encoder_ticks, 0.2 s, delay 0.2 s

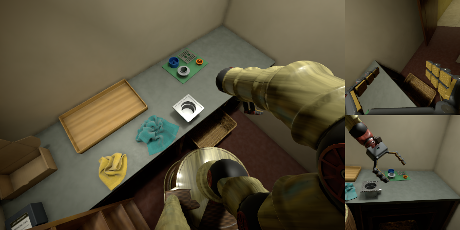R joints 6 -23 32 129 -69 53 -22, 345 -246 352, 10 -76 -64, -89 23 -40, 132. Torso joints 278. Base. Head -6 65. Camera 27 182 928, 42 -4 -91, -11 -99 0
2122,1782,2416,3519,1264,2656,1795,132,278,0,0,2048,1979,2787

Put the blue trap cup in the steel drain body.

2123,1776,2414,3525,1264,2656,1794,132,278,35,14,2048,1979,2787
